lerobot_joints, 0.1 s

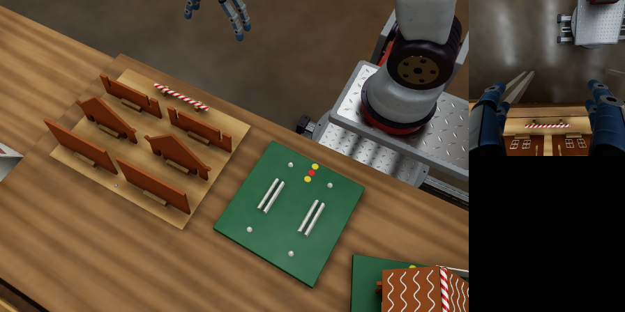R joints 84 18 115 -1 46 -173, 342 -470 126, -1 0 -100, 0 100 0, 126, tips 18 -74 147, 18 74 147, -18 74 147, -18 -74 147. Torso joints 384. Base. Camera 1021 -19 878, -42 -26 -87, -50 87 -1
{"j1.pos": 83.5, "j2.pos": 18.4, "j3.pos": 115.2, "j4.pos": -0.8, "j5.pos": 46.2, "j6.pos": -172.7, "grip.pos": 100, "thumb_x.pos": 18.4, "thumb_y.pos": -73.7, "thumb_z.pos": 146.7, "index_x.pos": 18.4, "index_y.pos": 73.5, "index_z.pos": 146.7, "middle_x.pos": -18.4, "middle_y.pos": 73.5, "middle_z.pos": 146.7, "ring_x.pos": -18.4, "ring_y.pos": -73.5, "ring_z.pos": 146.8, "t1.pos": 384.2, "forward.pos": 0.0, "left.pos": 0.0, "turn_left.pos": 0.0}

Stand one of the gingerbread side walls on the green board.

{"j1.pos": 81.8, "j2.pos": 18.1, "j3.pos": 112.7, "j4.pos": -0.8, "j5.pos": 49.0, "j6.pos": -165.9, "grip.pos": 93, "thumb_x.pos": 18.4, "thumb_y.pos": -65.9, "thumb_z.pos": 146.7, "index_x.pos": 18.4, "index_y.pos": 65.7, "index_z.pos": 146.8, "middle_x.pos": -18.4, "middle_y.pos": 65.7, "middle_z.pos": 146.8, "ring_x.pos": -18.4, "ring_y.pos": -65.7, "ring_z.pos": 146.8, "t1.pos": 384.2, "forward.pos": 0.0, "left.pos": -0.2, "turn_left.pos": 0.0}
